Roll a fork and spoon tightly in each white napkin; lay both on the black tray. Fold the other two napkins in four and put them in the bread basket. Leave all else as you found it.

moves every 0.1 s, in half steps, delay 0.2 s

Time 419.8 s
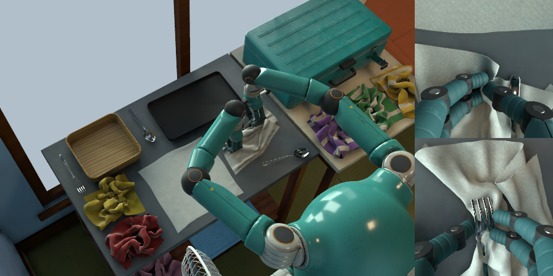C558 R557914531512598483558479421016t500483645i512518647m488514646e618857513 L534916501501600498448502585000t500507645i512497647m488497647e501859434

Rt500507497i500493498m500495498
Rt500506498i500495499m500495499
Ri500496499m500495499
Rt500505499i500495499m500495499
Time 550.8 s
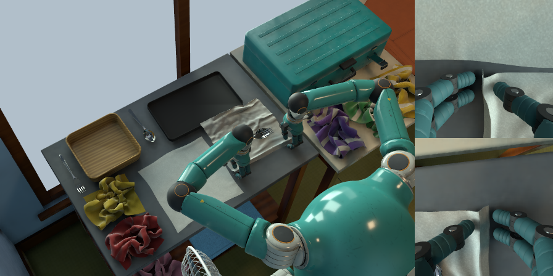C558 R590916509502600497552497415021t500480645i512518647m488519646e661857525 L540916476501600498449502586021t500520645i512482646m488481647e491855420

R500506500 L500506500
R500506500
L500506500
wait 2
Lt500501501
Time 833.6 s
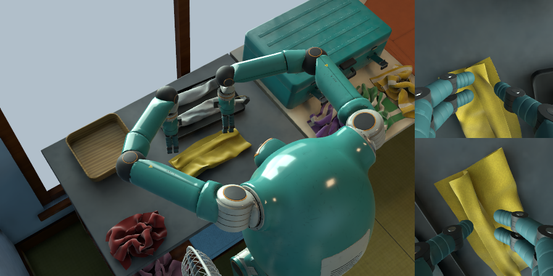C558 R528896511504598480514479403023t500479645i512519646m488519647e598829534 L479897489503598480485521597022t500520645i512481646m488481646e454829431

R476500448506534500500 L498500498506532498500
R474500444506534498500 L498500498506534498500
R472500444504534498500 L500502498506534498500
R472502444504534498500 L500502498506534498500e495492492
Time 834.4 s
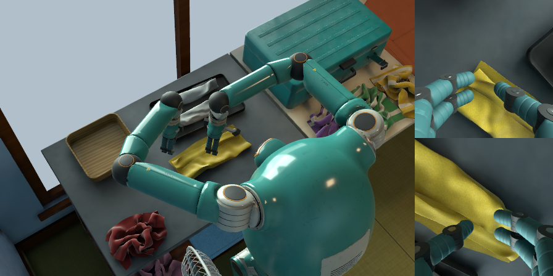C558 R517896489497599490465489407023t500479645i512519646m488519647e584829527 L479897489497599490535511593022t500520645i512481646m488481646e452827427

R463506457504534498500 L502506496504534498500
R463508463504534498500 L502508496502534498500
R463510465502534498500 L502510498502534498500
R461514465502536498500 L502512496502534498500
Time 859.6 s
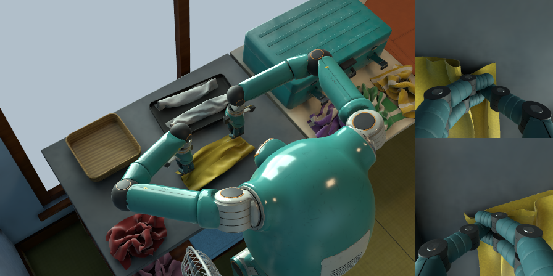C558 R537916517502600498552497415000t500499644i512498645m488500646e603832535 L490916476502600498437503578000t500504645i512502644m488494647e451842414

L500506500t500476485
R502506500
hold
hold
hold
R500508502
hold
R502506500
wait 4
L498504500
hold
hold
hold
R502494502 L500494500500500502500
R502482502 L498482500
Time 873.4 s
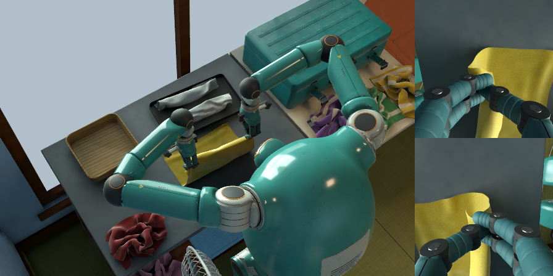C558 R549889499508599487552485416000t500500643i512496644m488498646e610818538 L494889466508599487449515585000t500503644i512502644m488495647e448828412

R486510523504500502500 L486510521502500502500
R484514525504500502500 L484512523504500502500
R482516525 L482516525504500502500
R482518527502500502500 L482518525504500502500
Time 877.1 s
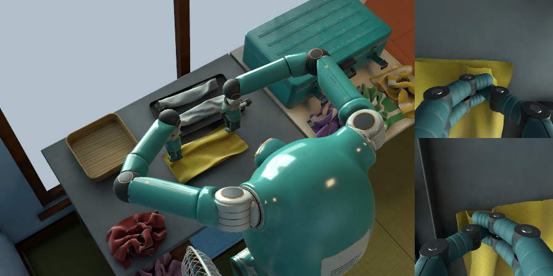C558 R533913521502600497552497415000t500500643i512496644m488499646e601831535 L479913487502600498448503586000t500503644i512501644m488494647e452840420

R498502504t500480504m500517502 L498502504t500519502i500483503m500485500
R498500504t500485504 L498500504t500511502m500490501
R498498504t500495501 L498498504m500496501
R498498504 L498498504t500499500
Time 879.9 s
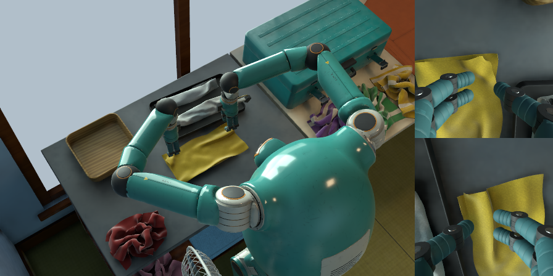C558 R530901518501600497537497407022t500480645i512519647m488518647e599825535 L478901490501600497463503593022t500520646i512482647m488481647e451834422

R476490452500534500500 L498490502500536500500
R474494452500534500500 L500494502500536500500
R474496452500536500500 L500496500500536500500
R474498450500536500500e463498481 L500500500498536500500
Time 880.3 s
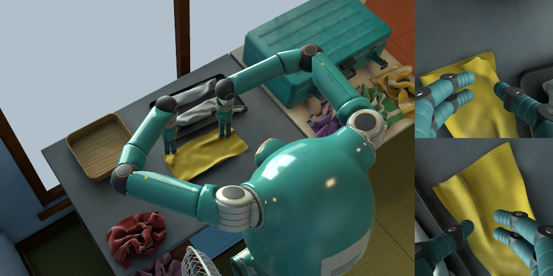C558 R524898508500600497512497401022t500480645i512519647m488518647e594824533 L477899490500600497488503599022t500520646i512482647m488481647e451833422

R472498448500536500500e462498479 L498500500500536500500
R472502448500536500500e460502477 L498502500500536500500
R470502446500536500500 L498502498500536500500
R470502446500536500500 L500502498500536500500
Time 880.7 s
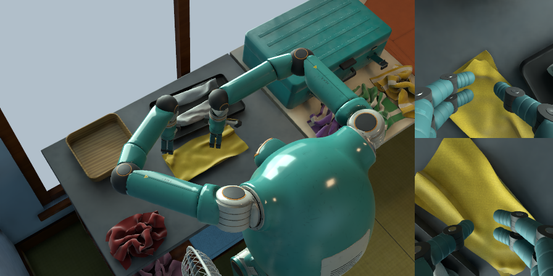C558 R518898497500600497485497401022t500480645i512519647m488518647e586824529 L477898490500600497515503599022t500520646i512482647m488481647e451832422

R468502447498538500500 L500502500500536500500
R466504451498536500500 L498502500500536500500
R463504455500536500500 L498502500500536500500
R461504459500536500500 L500504500500536500500
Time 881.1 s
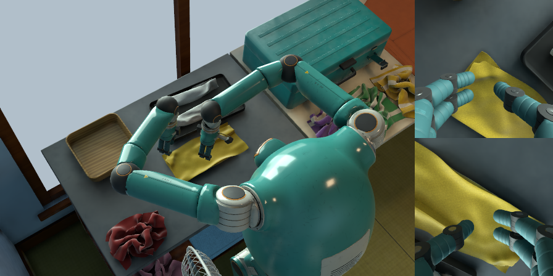C558 R511898486499600497459497409022t500480645i512519647m488518647e577826523 L477899490499600497541503591022t500520646i512482647m488481647e451831422

R459506463500536502500 L502506500500536500500
R456510467500536502500 L502508498500536500500
R456512467500536500500 L502512496500536500500
R456516467500536500500 L502514496500536500500
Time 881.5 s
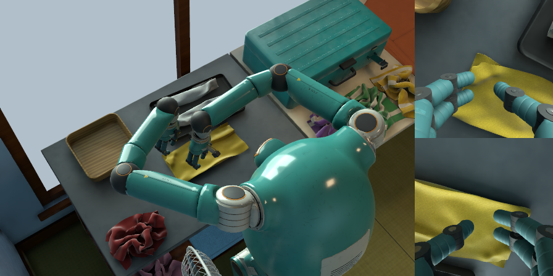C558 R503899477498600497436497423022t500480645i512519647m488518647e569828515 L477900490498600497564503577022t500520646i512482647m488481647e451831422

R456518469500534502500 L502516496500534500500
R464516475500528502500e473506460 L502514496500528500500
R475512482500520500500e480500468 L502510496500520500500
R487506491500512500500e489500483 L500504498500510500500
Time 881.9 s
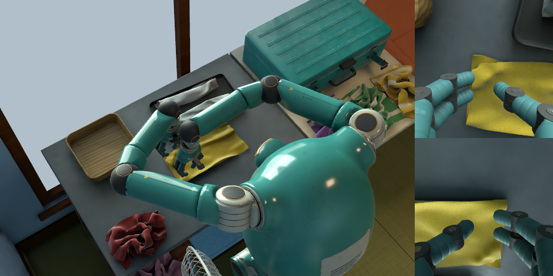C558 R493903470497600498418497442022t500480645i512519647m488518647e561831505 L477903489498600498582503557022t500520646i512482647m488481647e451832422

hold
hold
L500498500500500502500
hold
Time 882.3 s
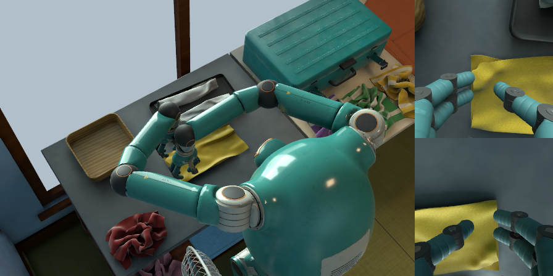C558 R491904469498600498414497449022t500480645i512519647m488518647e558831500 L477904489498600498585503552022t500520646i512482647m488481647e451832421

hold
R496514498 L502516496500500498500
R494528496 L505530492e500508496
R496536494500498500500 L503538490
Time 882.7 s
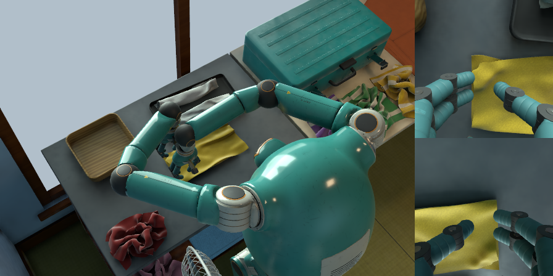C558 R491904469497600498414497448022t500480645i512519647m488518647e558831500 L477904489497600498586504552022t500520646i512482647m488481647e451832422

R496534498 L502534494
R498536498 L502538494
R500534500 L500534498
R500522500 L500520500
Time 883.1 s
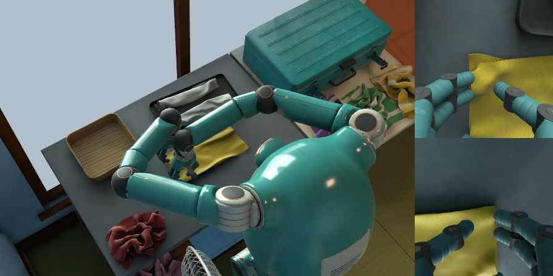C558 R490912468498600498415497448022t500480645i512519647m488518647e557835498 L478912487498600498586503552022t500520646i512482647m488481647e451835421

L500506500
hold
hold
R500502500 L500502500
R500504500 L500504500
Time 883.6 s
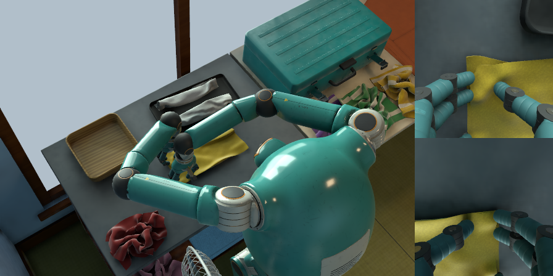C558 R490915468497600498415497448022t500480645i512519647m488518647e557838496 L478915487498600498586503552022t500520646i512482647m488481647e452837421

R500504500 L500506500
R500506500 L500506500
L500506500
hold
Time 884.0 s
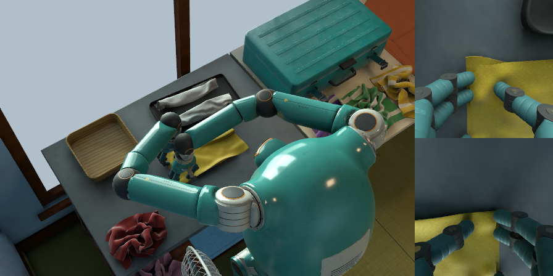C558 R490916468497600498415497448021t500480645i512519647m488518647e558838496 L478916487498600498586503552022t500520645i512482647m488481647e452838421

L498506498t500501500
hold
Rt500499501
Lt500501501
Lt500502501i500499500m500500499
Rt500504501i500495500m500494500 Lt500497501i500505500m500506500
Lt500496501
R498504500t500504500 L498504500
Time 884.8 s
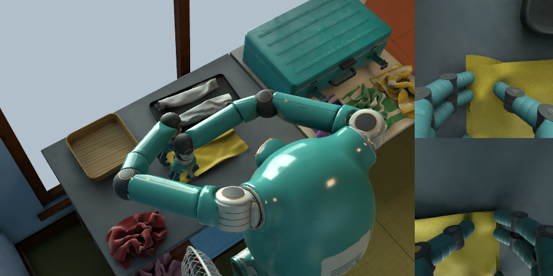C558 R490916468498600498415497448021t500481645i512519647m488518647e557838496 L478916487498600499586503552021t500519645i512481646m488481647e452838421

Rt500505500i500495500m500494500 Lt500495500i500505500m500506500
R498504500t500505500i500495500m500494500 Lt500495500i500505500m500506500
Ri500495500m500494500 Lt500495500i500505500m500506500
Rt500505500i500494500m500494500 L498504498t500495500i500505500m500506499
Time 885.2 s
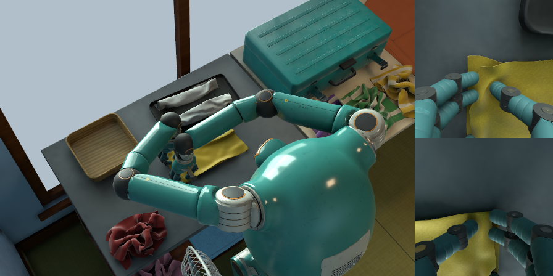C558 R490916468498600498415497448010t500485645i512514647m488512647e557838496 L479916487498600499586502552011t500515645i512487647m488487647e452838421

Rt500505500i500494500m500494500 Lt500495500i500505500m500507499
Rt500503499i500493499m500494499 Lt500495500i500505500m500507499
Rt500502499i500497499m500498499 Lt500494500i500506500
Rt500512495i500489496m500491496 Lt500499500i500506500m500506500
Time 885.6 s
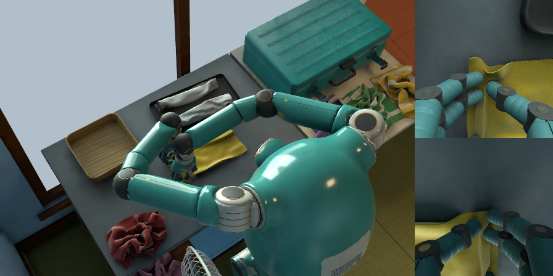C558 R490916468497600498415497448003t500488646i512511648m488505647e557838496 L478916487498600499586503552001t500511646i512491647m488493647e452838421

Rt500522489i500482491m500484491 Lt500500499i500506499
Rt500528484i500477488m500479488 Lt500492497i500505498m500506498
Rt500523486i500482490 Lt500482492i500512494m500513493
Rm500480489 Lt500473485i500517490m500519489
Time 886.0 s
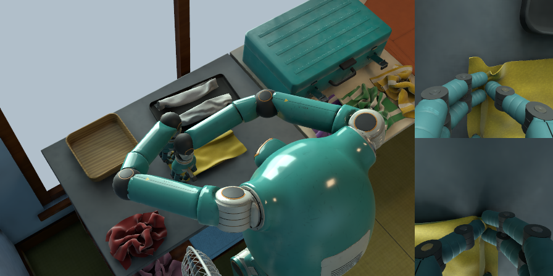C558 R490916468497600498415497448000t500493644i512505646m488503646e558838496 L478916487498600499586503552000t500511646i512497647m488496648e452838421

R500504500 Lt500472483i500518489m500521487
R500506500 Lt500476485
Lt500485490i500512493m500512493
Ri500484492
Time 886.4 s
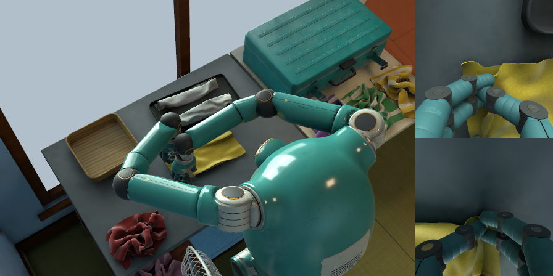C558 R490916468497600498415497448000t500494644i512504645m488503646e557838496 L478917487498600498586503552000t500497641i512503643m488506642e452838421

L500502500
L500504500
L500506500t500485490
L500508500
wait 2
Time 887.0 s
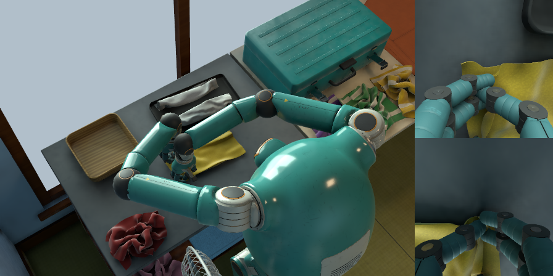C558 R490916468497600498415497448000t500494644i512504645m488503646e557838496 L478917487498600498586503552000t500497641i512503643m488507642e452838421

R500508500 Li500512493
hold
R502506500m500481490
hold
L500504500m500510494
R500504500
Li500513494
R500506500
hold
Lt500484490i500513493m500511494
hold
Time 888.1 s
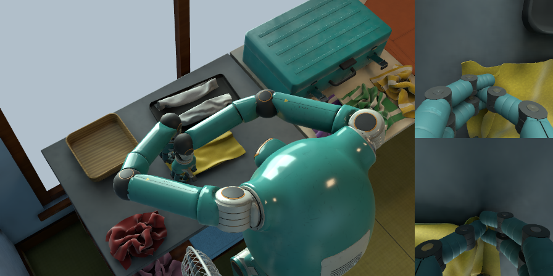C558 R490916468497600498415497448000t500494644i512504645m488503646e557839496 L478917487498600498586503552000t500497641i512504643m488507642e452838421

hold
Li500514493
Lt500484490
Lm500512494
Lt500483489m500512493
R502500502 L500498500i500515492
R502488502 L500488500
R502474502502502500500 L500472500t500483489
R504462500 L500456502i500516491
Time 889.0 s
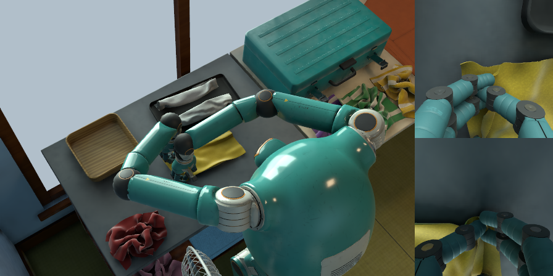C558 R490916468497600498415497448000t500494644i512503645m488503646e558838496 L478916487498600498586503552000t500496642i512504644m488507643e452838421

R506458502 L504452502
R508454505 L508452505
R508458505498500498500 L508460505
R508468505 L508468505t500510503i500493502m500490503
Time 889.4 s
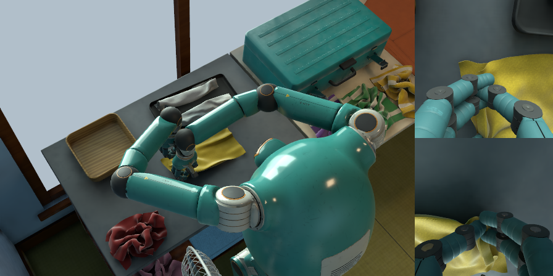C558 R491907468497600499414497448000t500494644i512503645m488503646e558834499 L479907487498600499586503552000t500495642i512503644m488506643e451834421

R506480502 L506480502
Li500492502m500490503
Lt500509503
Lm500491503
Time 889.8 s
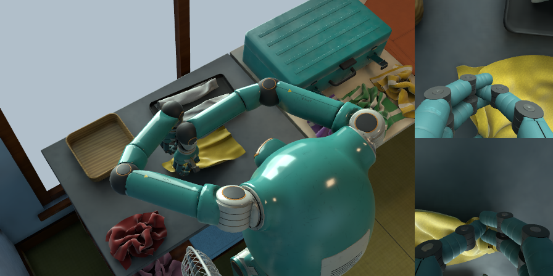C558 R492901469498600499414497448000t500494644i512503645m488503646e559831502 L480901488497600498586503552000t500498642i512501645m488504644e451831422

R500500500 Li500494502
hold
Lt500508503m500491504
hold
L502502500t500508503
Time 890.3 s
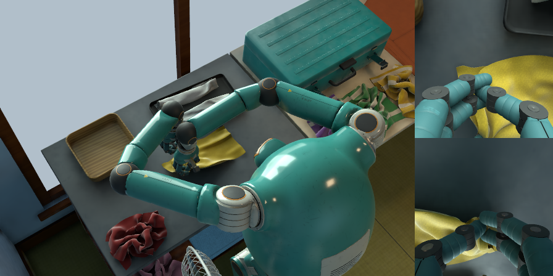C558 R492901469498600499414497448000t500494644i512503645m488503646e559830502 L480901488498600498586503552000t500498641i512501644m488504643e451831422

hold
L500502500t500508502m500490504
Li500493503
R500502500
R498512498 L498504498t500513503i500487504m500484505
R494522494 L494510498t500523504i500477505m500474506
R493532491 L492516495t500529504i500473505
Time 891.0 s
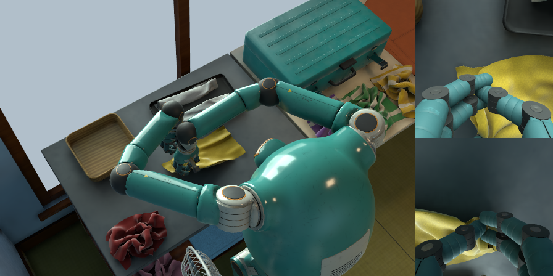C558 R492901469498600499414497448000t500494644i512503645m488503646e559831502 L480901488498600498586503552000t500499640i512501644m488505642e451831422

R491536489 L492518495t500530505i500472505m500472507
R489540489 L496520498t500516502i500486501m500481503
R489538489500500502500 L500520500t500505501i500495500m500491501
R490532493 L502518500t500500501i500500499m500496500
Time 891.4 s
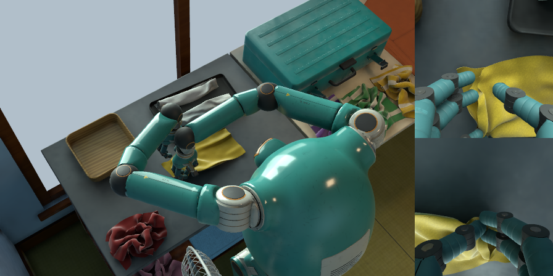C558 R491907468498600499414497448000t500494644i512503645m488503646e558834499 L479904487498600498586503552025t500523644i512478648m488483647e451832421

R492522495 L500512500t500498501m500499499
R496512498 L500506500i500502499m500501499
hold
R500500500 L500502500t500499500
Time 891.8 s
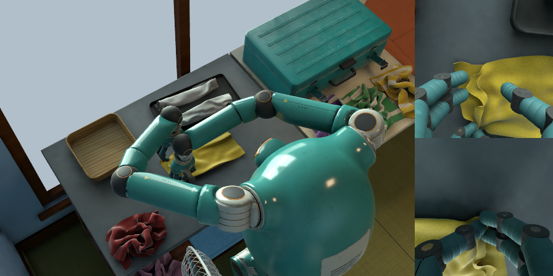C558 R489914466497600499414497448000t500494644i512503645m488503646e557838495 L479908487498600498586503552036t500527645i512474648m488475648e451834421

Li500501500
L498502498t500499501m500501500
L492508493502500500500
L487514487502500498500t500499500i500501499
